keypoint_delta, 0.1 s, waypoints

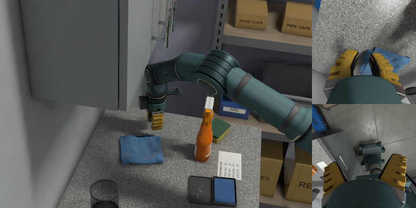R 714 810 1202, 0 100 0, 95 0 -31, 87. L 43 1002 1280, 0 100 0, 26 0 -97, 27. Camera 1058, 3 59 81, 100 -5 0

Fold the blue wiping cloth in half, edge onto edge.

L506503481509500506494501491
